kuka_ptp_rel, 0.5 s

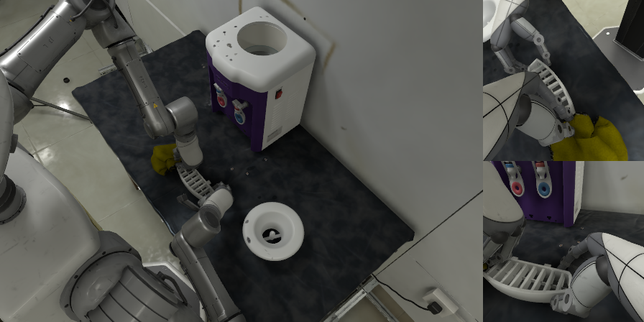R joints 8 33 -64 122 -17 -61 103, 442 -25 30, 11 56 -82, 98 -19 0, 39, tips 14 22 134, 25 77 136, 7 78 136, -12 71 131. L joints 93 38 -123 121 76 -37 3, 457 114 64, 0 50 -86, 17 85 50, 0, tips 16 -37 135, 25 -51 135, 9 -54 136, -11 -51 131. Torso joints 758. Base. Camera 100 -424 1088, 41 32 -85, 64 -77 1

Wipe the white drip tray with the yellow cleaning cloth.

R: GRIP(23.7)
R: SET_middle({middle_x 0.3, middle_y 1.0, middle_z -0.3})
L: PTP_REL {A1 0.25, A2 -0.92, A3 0.35, A4 -1.94, A5 2.93, A6 -0.13, A7 -1.89}
L: SET_thumb({thumb_x -2.4, thumb_y 13.3, thumb_z 7.9})
L: SET_index({index_x 2.5, index_y -6.8, index_z 4.4})
L: SET_middle({middle_x 0.4, middle_y -3.9, middle_z 2.5})
